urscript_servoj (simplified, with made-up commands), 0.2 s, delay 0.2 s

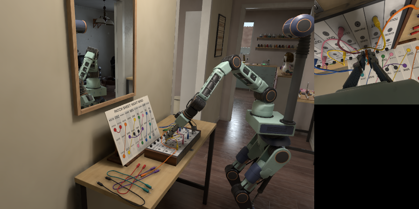R joints -22 51 20 84 -69 46 105, 650 268 902, 54 -21 -82, 37 93 1, 11. Torso joints 361. Base. Camera 622 1502 1450, 8 -96 -28, -99 -9 3
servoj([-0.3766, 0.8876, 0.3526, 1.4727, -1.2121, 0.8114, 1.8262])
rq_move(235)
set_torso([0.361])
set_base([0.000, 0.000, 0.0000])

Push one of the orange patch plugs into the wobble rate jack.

servoj([-0.3943, 0.9140, 0.3336, 1.4676, -1.2329, 0.8023, 1.8553])
rq_move(255)
